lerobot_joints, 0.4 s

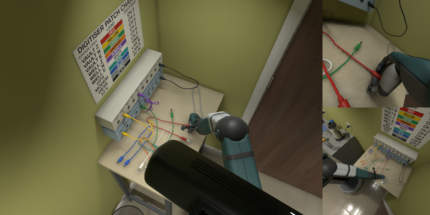R joints -38 57 96 -13 23, 539 402 848, -8 23 -97, 94 34 0, 12, tips 17 28 106, 18 66 107, 6 44 74. Torso joints 713. Base. Camera -107 192 2004, 49 29 -82, 46 -89 -4
{"j1.pos": -37.5, "j2.pos": 57.4, "j3.pos": 96.1, "j4.pos": -12.5, "j5.pos": 22.5, "grip.pos": 12, "thumb_x.pos": 17.3, "thumb_y.pos": 28.0, "thumb_z.pos": 105.8, "index_x.pos": 17.8, "index_y.pos": 65.7, "index_z.pos": 107.3, "middle_x.pos": 6.1, "middle_y.pos": 43.5, "middle_z.pos": 74.1, "t1.pos": 712.6, "forward.pos": 0.0, "left.pos": 0.0, "turn_left.pos": 0.0}

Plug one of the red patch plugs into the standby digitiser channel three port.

{"j1.pos": -37.5, "j2.pos": 57.4, "j3.pos": 96.2, "j4.pos": -12.7, "j5.pos": 22.5, "grip.pos": 6, "thumb_x.pos": 17.3, "thumb_y.pos": 32.0, "thumb_z.pos": 106.8, "index_x.pos": 17.8, "index_y.pos": 61.7, "index_z.pos": 108.3, "middle_x.pos": 5.8, "middle_y.pos": 43.7, "middle_z.pos": 73.5, "t1.pos": 712.6, "forward.pos": 0.0, "left.pos": 0.0, "turn_left.pos": 0.0}
